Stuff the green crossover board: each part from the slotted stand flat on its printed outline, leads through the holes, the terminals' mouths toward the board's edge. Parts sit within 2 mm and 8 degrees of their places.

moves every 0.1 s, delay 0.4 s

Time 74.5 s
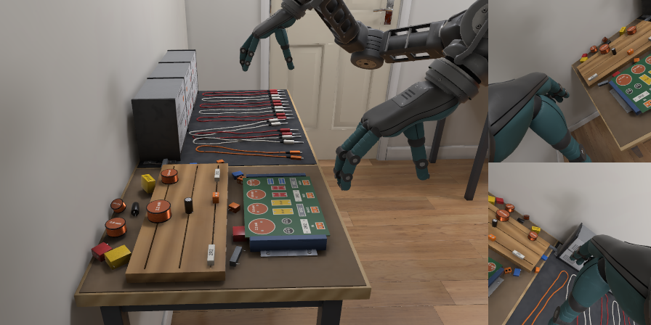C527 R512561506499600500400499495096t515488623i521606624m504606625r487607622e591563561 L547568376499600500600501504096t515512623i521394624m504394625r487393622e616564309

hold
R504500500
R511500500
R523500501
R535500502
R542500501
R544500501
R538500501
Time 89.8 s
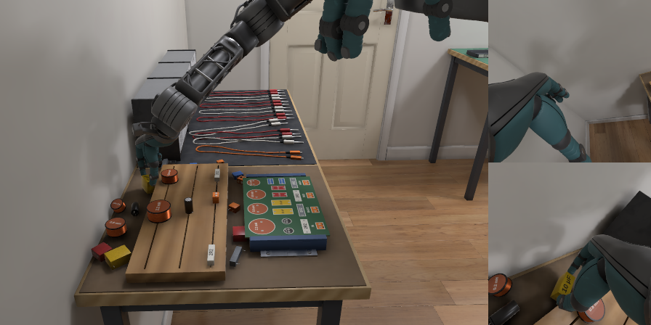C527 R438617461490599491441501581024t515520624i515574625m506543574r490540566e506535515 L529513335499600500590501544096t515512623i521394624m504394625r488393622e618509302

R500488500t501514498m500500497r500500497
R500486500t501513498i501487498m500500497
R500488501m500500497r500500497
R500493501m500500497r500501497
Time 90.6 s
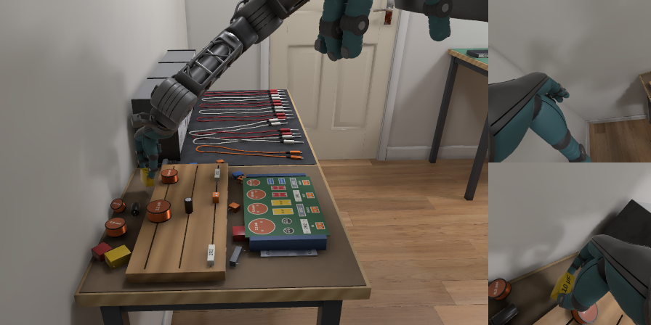C527 R438612462490599491441501581022t515521624i515572625m506544567r490540559e506533517 L529513335499600500590501544096t515512623i521394624m504394625r487393622e618509301

R502495499
R505485497500499500500
R514481494501495499500
R527484489501490499500
R541491484502485499500e504495516
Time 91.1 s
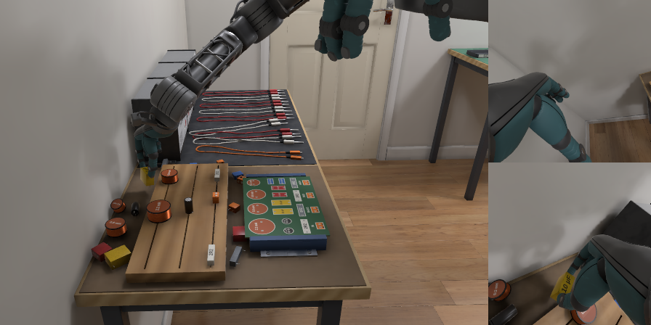C527 R438611461490599491441501581022t515521624i515572625m506544564r490542556e506533517 L529513335499600500590501544096t515512623i521394624m504394625r487393622e618509302

R548497481502482499500e505497514
R550499479502481499500e505499510
R550500479502481498500
R551500479503481498500
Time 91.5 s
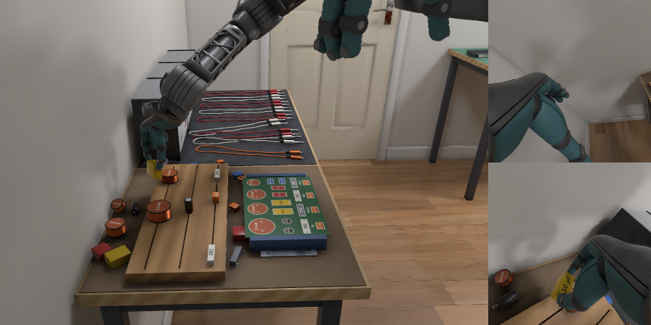C527 R448605457491599491432500573022t515521624i515572625m506545564r490542556e507531523 L529513335499600500590501544096t515512623i521394624m504394625r487393622e618509301

R550500479503481498500
R550499479502481499500
R550500479502481499500
R550500479502481499500e502506495
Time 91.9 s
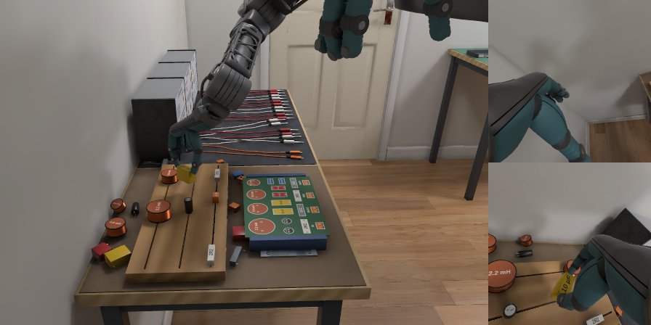C527 R468604449495600493415499553022t515521624i515572625m506545564r490542556e509532526 L529513335499600500590501544096t515512623i521394624m504394625r487393622e618509301

R550500478502482498500e501507492
R550499478502482498500e501508490
R550500479502481498500
R547501481502482499500
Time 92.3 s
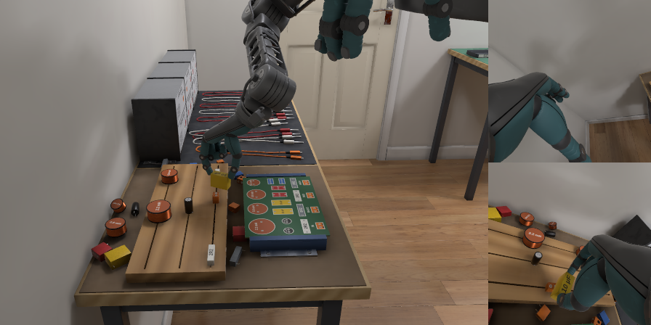C527 R489604441497600495404499528022t515521624i515572625m506545564r490542556e511534525 L529513335499600500590501544096t515512623i521394624m504394625r487393622e618509302

R540505484502485499500
R529509488502489499500
R516513493501494499500
R506512497
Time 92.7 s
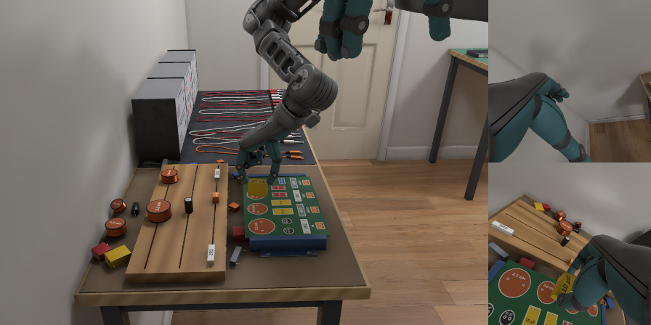C527 R509604433500600498400500503022t515521624i515572625m506545564r490542556e512538521 L529513335499600500590501544096t515512623i521394624m504394625r487393622e618509302

R501508500
R500504500
hold
R500501500500499500500
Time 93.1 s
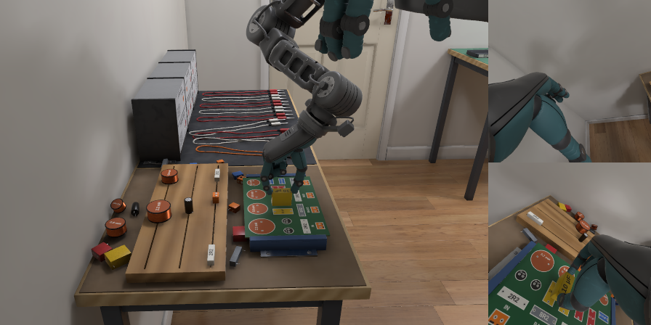C527 R517608430501600500400501493022t515521624i515572625m506545564r490542556e514542518 L529513335499600500590501544096t515512623i521394624m504394625r487393622e618509302

R500500500
hold
hold
R501499499499500500500
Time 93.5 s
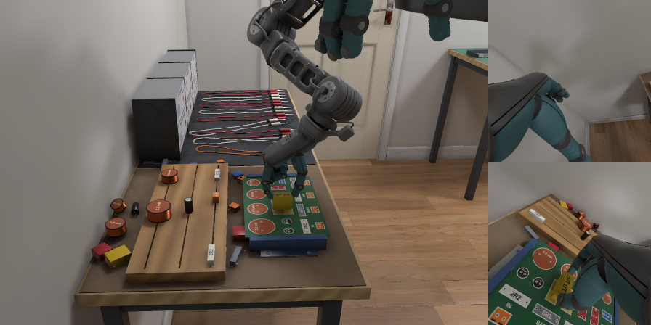C527 R517610430501600500400501493022t515521624i515572625m506545564r490542556e514542518 L529513335499600500590501544096t515512623i521394624m504394625r487393622e618509302

R502499498499500499500
hold
R500501499
R500502500
R500502500e498499498
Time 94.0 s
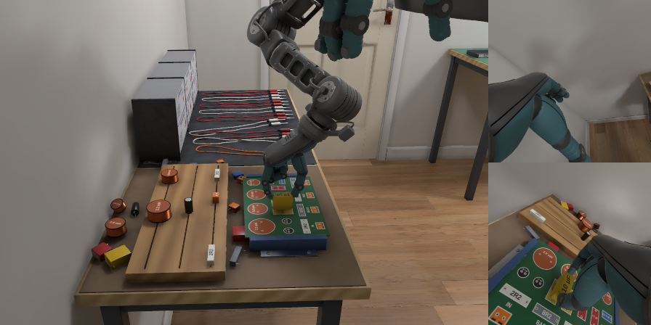C527 R517609430501600499400501492022t515521624i515572625m506545564r490542556e514542518 L529513335499600500590501544096t515512623i521394624m504394625r487393622e618509301

R500502500e497499498
R499502500
R500502500
hold
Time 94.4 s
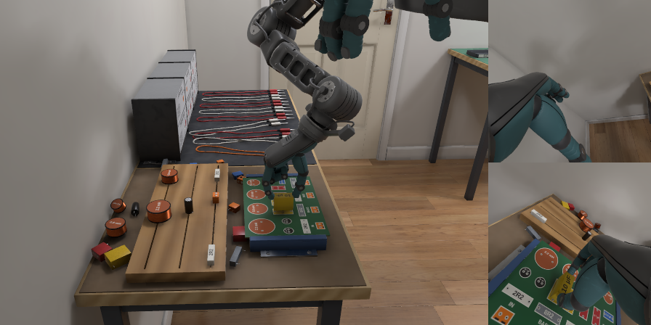C527 R518610429502600499400502492022t515521624i515572625m506545564r490542556e514542518 L529513335499600500590501544096t515512623i521394624m504394625r488393622e618509301

R500501500
hold
hold
hold
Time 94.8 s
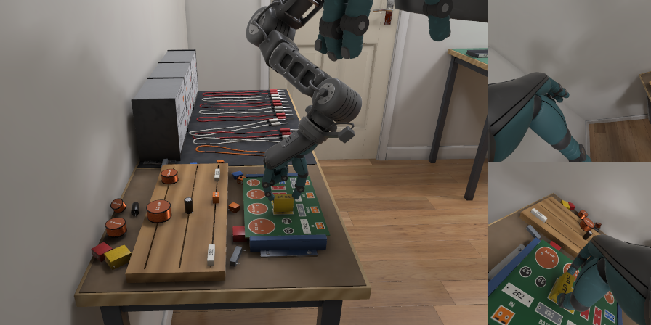C527 R518611429502600499400502492022t515521624i515572625m506545564r490542556e514542517 L529513335499600500590501544096t515512623i521394624m504394625r487393622e618509301

R500501500
R500503500
R500504500
Rt501510498i501490498m500500499r500501500
R500501500t500503500i500497500
Rt500499500i500501500m500500501r500499500
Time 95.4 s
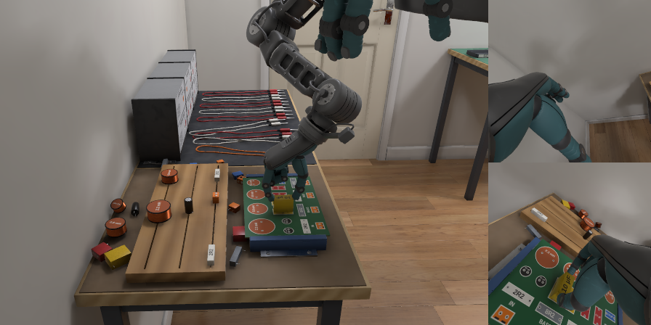C527 R518611429502600499400502492022t515521624i515572625m506545564r490542556e514542517 L529513335499600500590501544096t515512623i521394624m504394625r487393622e618509301

Rt500497500i500503500m500500501r500499500
Rt500495500i500505500
Rt500494500i500506500m500499504r500499504
Rt500496500i500504500m500500506r500499505
Rm500500506r500500507
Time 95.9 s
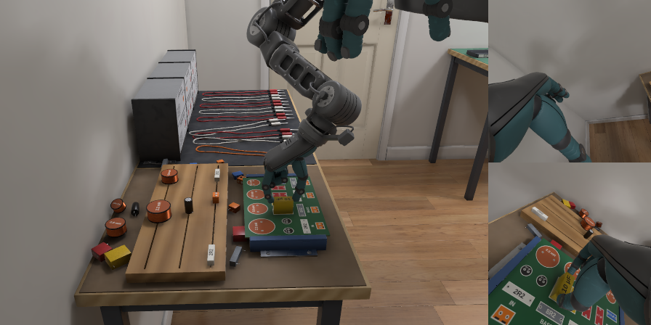C527 R518612429502600499400502492024t515520624i515574625m506545564r490542556e514542517 L529513335499600500590501544096t515512623i521394624m504394625r487393622e618509301

Rm500500506r500499506
hold
Rm500500503
Rr500500501
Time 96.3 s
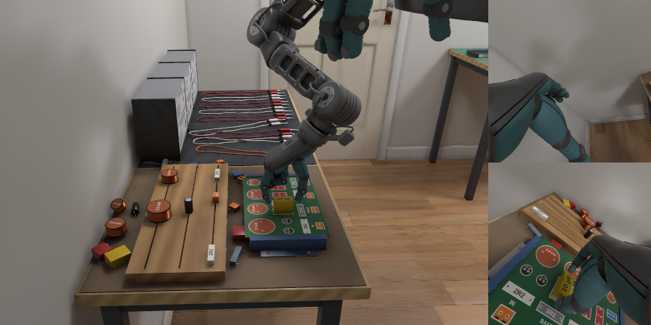C527 R518612429502600499400502492032t515514624i515579625m506544568r490541560e514543517 L529513335499600500590501544096t515512623i521394624m504394625r487393622e618509301

Rm500500501
hold
R499496499500499500500
R498487499499496500500
R495484498499492499500
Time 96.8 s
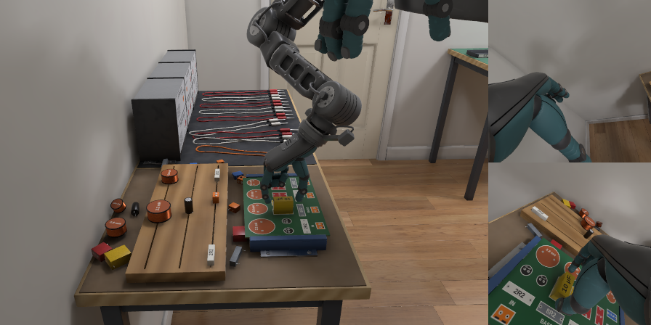C527 R518612429502600499400502492033t515514624i515579625m506544574r490540566e514543517 L529513335499600500590501544096t515512623i521394624m504394625r487393622e618509301

R492490497498486498500
R490497495498483497500t500502500i500498500
R490500494497481497500t500507499i500493499m500500499r500500499
R489501494497480497500t500502500i500498500m500499500r500500501e490480511
R489501495497480498500t500507499i500493499m500500499r500500499e490479511
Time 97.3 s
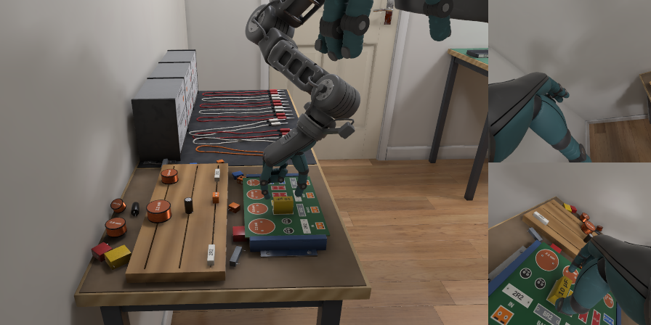C527 R516608429502600498401502484033t515514624i515579625m506544574r490540566e512539520 L529513335499600500590501544096t515512623i521394624m504394625r487393622e618509301

R488501495497480498500t500501500i500498500m500500501r500500501
R489501494497480497500t501507499i501492499m500500498r500500498
R489501494497480497500t500498501i500503501m500500501r500500501
R488500494497480497500
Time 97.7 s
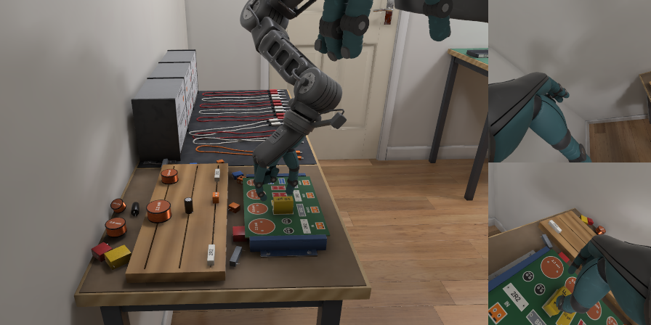C527 R512608426507600496409505458027t515518624i515575625m506543574r490540566e508531525 L529513335499600500590501544096t515512623i521394624m504394625r487393622e618509302

R489500494497480497500
R489501494497480497500
R489501494497480497500
R488500494497480497500e484480492
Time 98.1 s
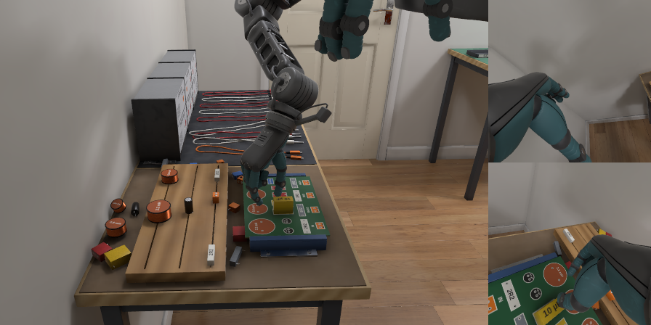C527 R508608424511599495425505434022t515521624i515572625m506543573r490540565e505525527 L529513335499600500590501544096t515512623i521394624m504394625r487393622e618509302

R488500494497480497500
R488500493497480497500
R490500494497481497500
R491500494497483498500
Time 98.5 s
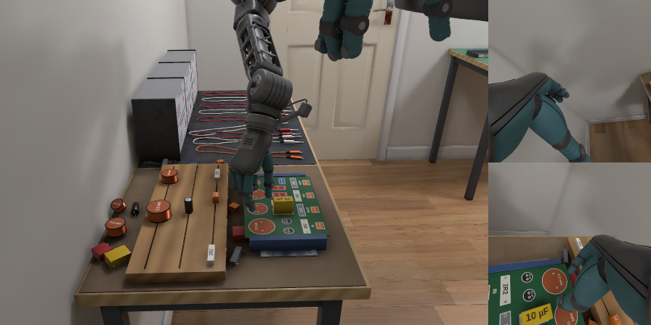C527 R504608421517599495446505416026t515519625i515575626m506543574r490540566e501519526 L529513335499600499590501544096t515512623i521394624m504394625r487393622e618509301

R492501495498485498500
R493500496499488498500
R493499497499491499500
R494500498499493500500e496493489
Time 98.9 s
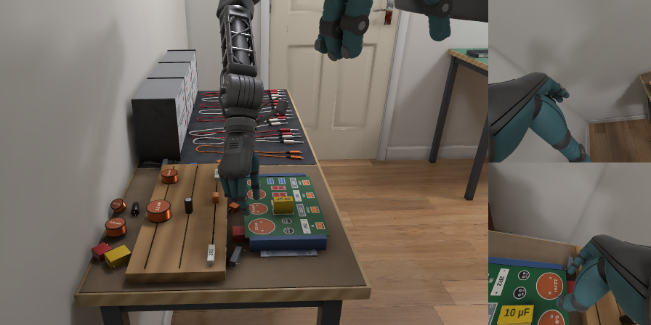C527 R500608419521598496471503404026t515519625i515575626m506543574r490540566e493509518 L529513335499600499590501544096t515512623i521394624m504394625r487393622e618509301

R498502499500494499500e505515509
R498502499500494499500
R497501499499493499500
R495505497499491499500
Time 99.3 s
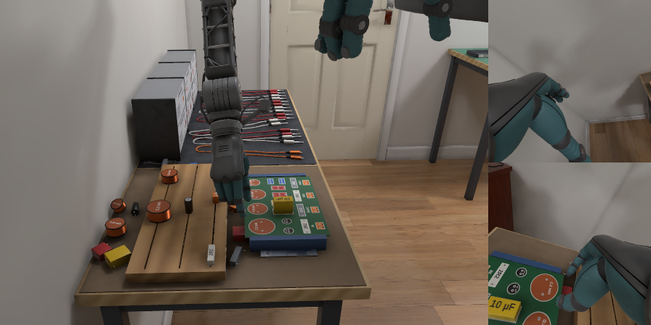C527 R497608417523597498487501401026t515519625i515575626m506543574r490540566e487499506 L529513335499600499590501544096t515512623i521394624m504394625r487393622e618509302

R495514497499489498500
R496519497498491499500
R498520499499495499500
R500515500
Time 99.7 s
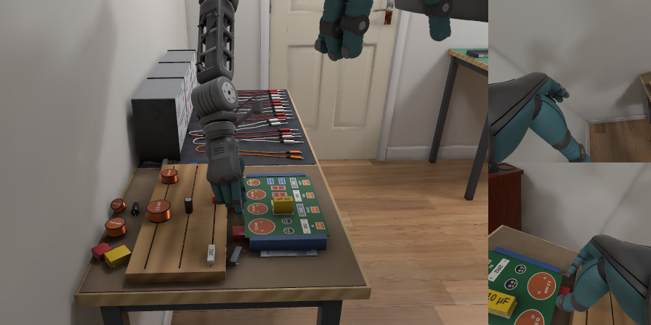C527 R496609416524597499496500400026t515519625i515575626m506543574r490540566e490508511 L529513335499600500590501544096t515512623i521394624m504394625r487393622e618509301

hold
hold
hold
R500501500
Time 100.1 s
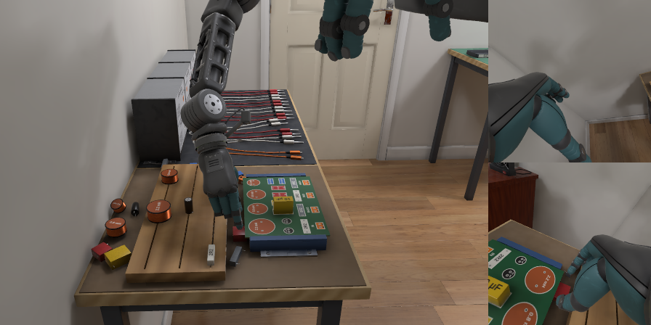C527 R494616416526596501507499400026t515519625i515575626m506543574r490540566e493517509 L529513335499600500590501544096t515512623i521394624m504394625r487393622e618509302

R500507500499500501500
R501513500
R502516500e504510496
R501514500499500500500e503509495
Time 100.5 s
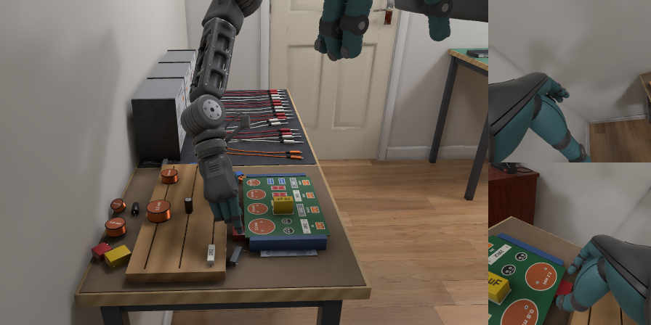C527 R494617416526597501506499400026t515519625i515575626m506543574r490540566e493517509 L529513335499600500590501544096t515512623i521394624m504394625r487393622e618509301

R500508500
hold
R500500500
Rt500506500i500494500
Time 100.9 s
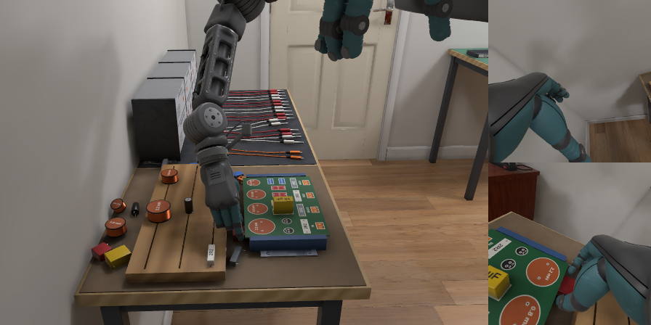C527 R495622415525597499507498400026t515519625i515575626m506543574r490540566e495521508 L529513335499600499590501544096t515512623i521394624m504394625r487393622e618509302

hold
Rt500506500i500494500
Rt500502499i500497499
Rt500506499i500493499m500500499r500500499
Rt500511497i501488497m500500497r500500497
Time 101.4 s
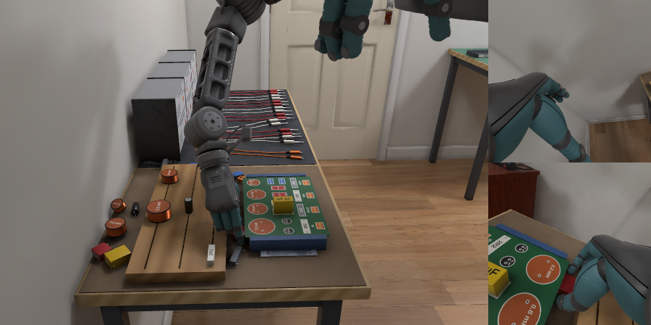C527 R495623415525597499506497400022t515521625i515573626m506543574r490540566e495521507 L529513335499600500590501544096t515512623i521394624m504394625r487393622e618509302

Rt501515496i502485496
R500500500500500503500m500500497r500500497
R500499500500500507500m500500497r500500497
R501498500500501511500m500500497
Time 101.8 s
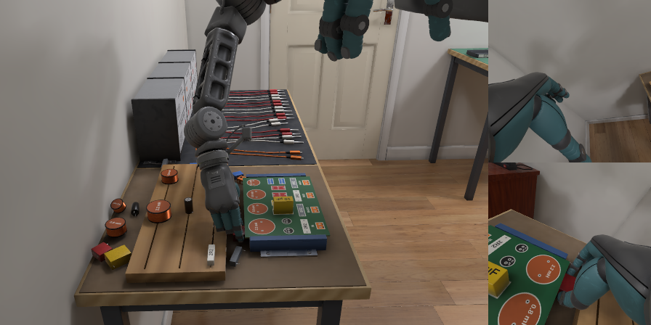C527 R495623415525597499507497400015t515525624i515568625m506543574r490540566e495521507 L529513335499600500590501544096t515512623i521394624m504394625r487393622e618509301

R503496499500502513500m500500497r500500497e487474490
R511496495498500510500e499496503
R509497496498499508500m500500497r500501497e517525523
R500501504501502508500e525534532
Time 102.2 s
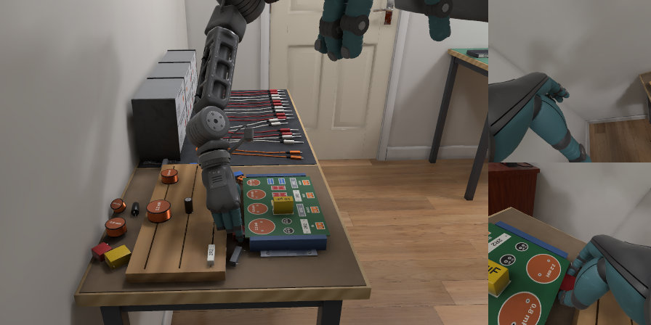C527 R495623415519598499507498400014t515526624i515567625m506544570r490540562e493518507 L529513335499600500590501544096t515512623i521394624m504394625r487393622e618509301

R497500506501503509500t502514497m500500497r500501498e519523523
R498499502500502510500e514515515
R501498499500501513500m500501498r500501498
R502498500500501516500
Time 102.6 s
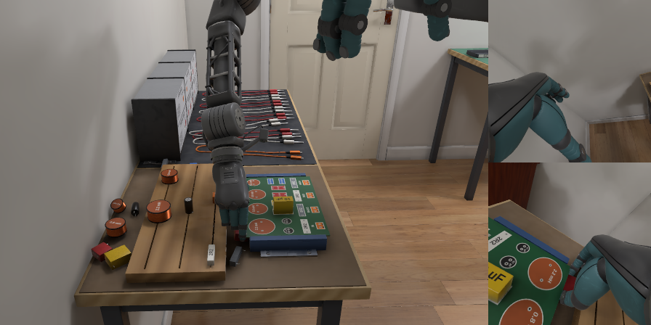C527 R496622414505600497506497400014t515526624i515567625m507544566r490541558e497522513 L528513335499600500590501544096t515512623i521394624m504394625r487393622e618509301

R501497500500500517500
R498496500500498516500
R497492499500495512500
R497489500501494507500
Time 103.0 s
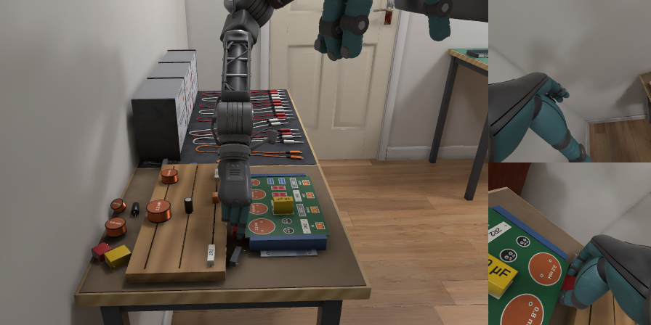C527 R495621415490599498503498400014t515526624i515567625m507544564r490542556e503529519 L529513335499600500590501544096t515512623i521394624m504394625r487393622e618509302

R497485500
R499485500
R500491500500500500500
hold
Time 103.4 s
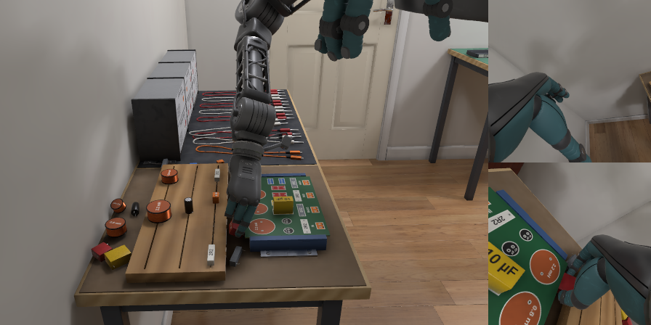C527 R494619415471596497507499400015t515526624i515567625m507545563r490542556e506531522 L529513335499600500590501544096t515512623i521394624m504394625r487393622e618509302

hold
hold
hold
R497496499499502498500
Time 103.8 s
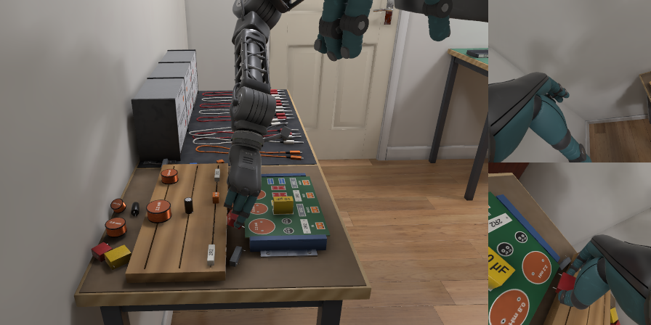C527 R493614415470595497509499400015t515526624i515567625m507545563r490542556e505529523 L529513335499600500590501544096t515512623i521394624m504394625r487393622e618509302

R493492497498505495500
R486493496498510491500
R483497495498512488500
R481500494497514487500
R480500494496515486500
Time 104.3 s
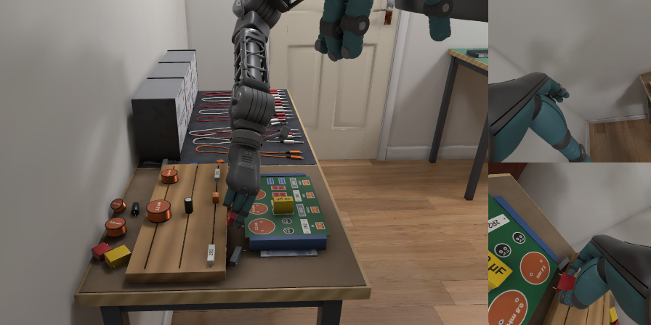C527 R492613415473596496506498400015t515526624i515567625m507545563r490542556e505528523 L529513335499600500590501544096t515512623i521394624m504394625r487393622e618509301

R480501495496515486500
R480500495496515486500
R480500494497515486500
R480500494497515486500
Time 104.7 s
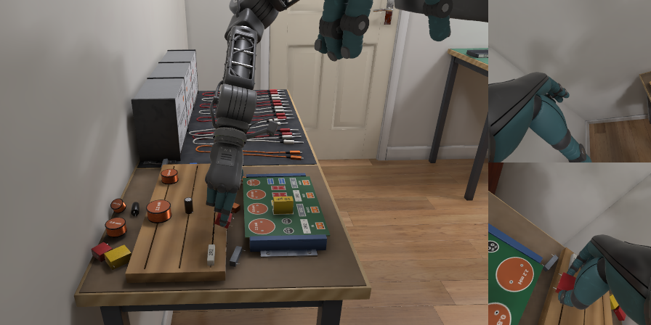C527 R486612412490599496487495401015t515526624i515567625m507545563r490542556e503528520 L529513335499600499590501544096t515512623i521394624m504394625r487393622e618509302

R481502495497513488500
R484504497497511490500
R490508498498507493500
R494511499499504496500
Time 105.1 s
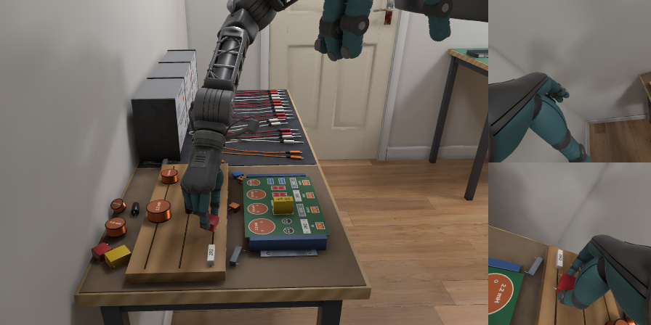C527 R479612410509599492466495406015t515526624i515567625m507545563r490542556e501527517 L529513335499600499590501544096t515512623i521394624m504394625r487393622e618509302

R498512499
R500510500t501510498i501490498r500501500
R501506501500500500500t500504499i500497499
R500502501t500499500i500501500r500499500
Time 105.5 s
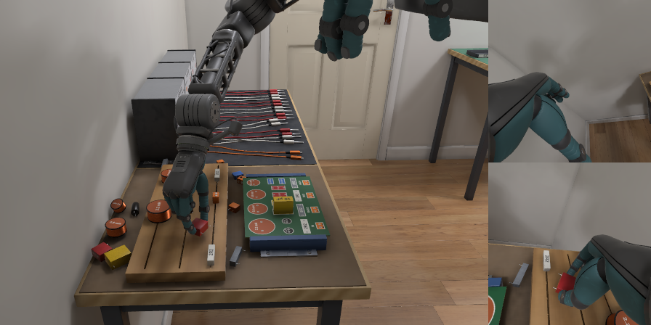C527 R474615408518597487455497411015t515526624i515567625m507545563r490542556e501529513 L529513335499600499590501544096t515512623i521394624m504394625r487393622e618509302

Rt500497500i500503500r500499500
Rt500495500i500504500
Rt500494500i500506500m500499505r500499504
Ri500504500m500500506r500498507
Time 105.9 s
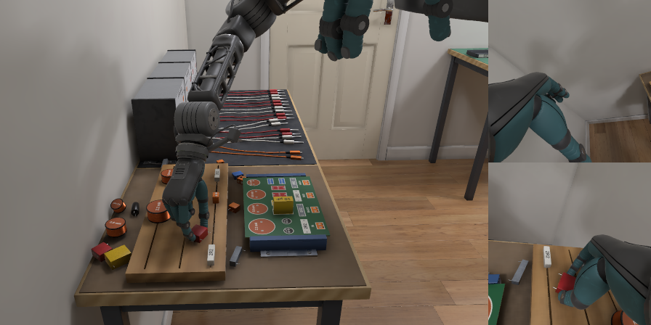C527 R474618409519597487455497411016t515526624i515569625m507545563r490543556e501530512 L529513335499600500590501544096t515512623i521394624m504394625r487393622e618509302

Rt500498500m500500506r500499508
Rm500500506
Rr500500503
Rm500500503r500500502
